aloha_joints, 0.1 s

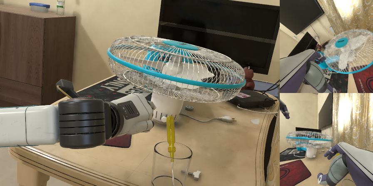R joints 19 47 20 72 109 -70 -32, 547 -460 130, 28 73 -63, 89 4 45, 54, tips 15 13 122, 24 82 123, 6 82 123, -9 31 78, -18 32 70. L joints 121 12 -88 81 -104 87 -111, 604 -63 382, 0 0 -100, -100 0 0, 93, tips 15 10 122, 21 -103 119, 4 -105 123, -13 -106 119, -28 -102 98. Torso joints 289. Camera 267 -1095 402, 41 86 -29, 91 -40 12
[2.104, 0.208, -1.528, 1.420, -1.809, 1.527, -1.929, 1.00, 0.015, 0.010, 0.122, 0.021, -0.103, 0.119, 0.004, -0.105, 0.123, -0.013, -0.106, 0.119, -0.028, -0.102, 0.098, 0.335, 0.815, 0.349, 1.249, 1.902, -1.223, -0.552, 0.58, 0.015, 0.013, 0.122, 0.024, 0.082, 0.123, 0.006, 0.082, 0.123, -0.009, 0.031, 0.078, -0.018, 0.032, 0.070, 0.289]

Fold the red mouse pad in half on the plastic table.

[2.104, 0.208, -1.528, 1.421, -1.809, 1.527, -1.929, 1.00, 0.015, 0.010, 0.122, 0.021, -0.103, 0.119, 0.004, -0.105, 0.123, -0.013, -0.106, 0.119, -0.028, -0.102, 0.098, 0.331, 0.819, 0.305, 1.311, 1.867, -1.256, -0.610, 0.62, 0.015, 0.011, 0.122, 0.024, 0.084, 0.123, 0.007, 0.084, 0.123, -0.009, 0.031, 0.077, -0.018, 0.032, 0.070, 0.289]
